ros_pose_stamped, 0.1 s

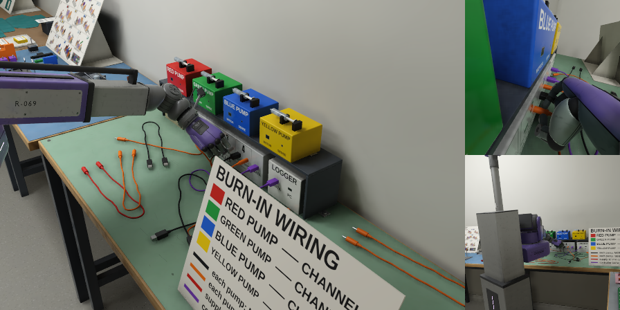R 687 276 852, 50 9 -86, 37 -92 12, 0, tips 14 35 105, 19 58 103, 7 32 70, -7 29 65, -17 31 57. Base. Camera 482 -861 1530, 16 84 -51, 98 -20 -1
pose: {position: {x: 0.6868, y: 0.2765, z: 0.8520}, orientation: {x: 0.944, y: 0.196, z: 0.265, w: 0.006}}
gripper: {position: 0.0000}
thumb: {thumb_x: 0.0136, thumb_y: 0.0353, thumb_z: 0.1046}
index: {index_x: 0.0192, index_y: 0.0582, index_z: 0.1031}
middle: {middle_x: 0.0069, middle_y: 0.0322, middle_z: 0.0698}
ring: {ring_x: -0.0074, ring_y: 0.0288, ring_z: 0.0645}
little: {little_x: -0.0168, little_y: 0.0310, little_z: 0.0567}
base: {forward: 0.0000, left: 0.0000, turn_left: 0.000}

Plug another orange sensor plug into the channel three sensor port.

pose: {position: {x: 0.6868, y: 0.2764, z: 0.8516}, orientation: {x: 0.944, y: 0.196, z: 0.265, w: 0.006}}
gripper: {position: 0.0052}
thumb: {thumb_x: 0.0151, thumb_y: 0.0281, thumb_z: 0.1051}
index: {index_x: 0.0181, index_y: 0.0659, index_z: 0.1052}
middle: {middle_x: 0.0069, middle_y: 0.0327, middle_z: 0.0753}
ring: {ring_x: -0.0079, ring_y: 0.0293, ring_z: 0.0696}
little: {little_x: -0.0172, little_y: 0.0305, little_z: 0.0607}
base: {forward: -0.0001, left: 0.0000, turn_left: 0.000}
